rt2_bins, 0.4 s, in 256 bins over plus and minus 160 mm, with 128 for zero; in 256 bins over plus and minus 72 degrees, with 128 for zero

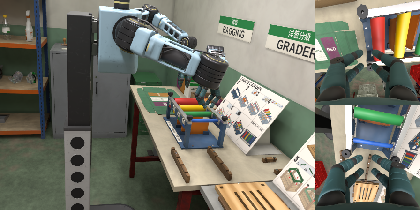R 435 -89 216, 1 0 -100, 98 18 1, 18, tips 19 -18 131, 19 17 131, -19 17 131, -19 -17 130. L 426 230 209, 0 0 -100, -12 -99 0, 18, tips 19 18 131, 19 -17 131, -19 -17 131, -19 17 131. Base. Camera -47 -1169 620, 22 91 -35, 97 -20 10

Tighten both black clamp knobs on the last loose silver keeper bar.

0 119 128 128 128 128 192 211 128 128 128 128 128 128 128 128 128 128 128 128 118 128 128 128 128 191 211 128 128 128 128 128 128 128 128 128 128 128 128 128 128 128
